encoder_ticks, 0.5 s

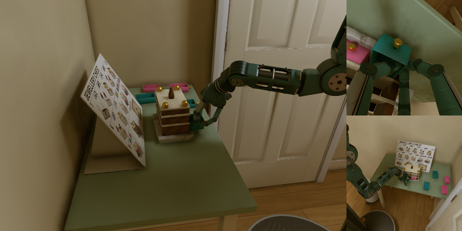R joints -23 0 94 -31 -58 -99, 477 143 857, 29 32 -90, -75 66 -1, 5, tips 0 -14 152, 8 5 151, -8 5 150. Torso joints 787. Base. Camera 57 817 1331, 55 -68 -49, -78 -62 -1
1791,2050,3119,1696,1388,926,5,0,-14,152,8,5,151,-8,5,150,787,0,0,2048

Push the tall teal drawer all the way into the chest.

1797,2041,3152,1707,1371,905,14,0,-15,152,13,8,152,-13,7,152,787,0,0,2048
